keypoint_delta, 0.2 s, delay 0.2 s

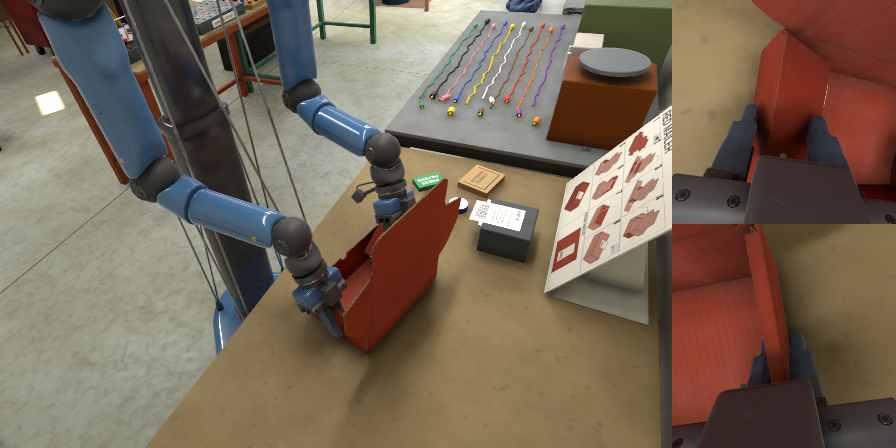R -59 738 500, 31 91 -28, -67 0 -75, 13. L 95 692 672, 17 88 -45, -64 -25 -73, 47. Base. Camera 763, -6 67 74, 100 9 0

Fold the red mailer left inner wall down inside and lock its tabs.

R500507501492500490509501510 L486532482532523538528494535 B500500500
